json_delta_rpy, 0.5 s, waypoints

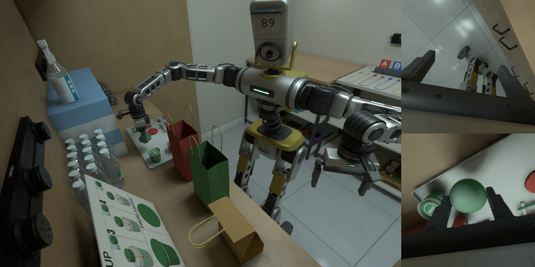R 516 -384 995, 0 0 -100, -41 -91 0, 61. L 291 395 1072, 0 0 -100, 50 -87 0, 110. Base. Camera 818 458 1574, -50 -65 -57, -74 66 -9

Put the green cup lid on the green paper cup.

{"right": {"position": {"x": 18.6, "y": 89.8, "z": 0.1}, "rotation": {"roll": 0.2, "pitch": 0.0, "yaw": 0.0}, "grip": 0.51}, "left": {"position": {"x": 0.1, "y": 0.0, "z": 0.0}}}
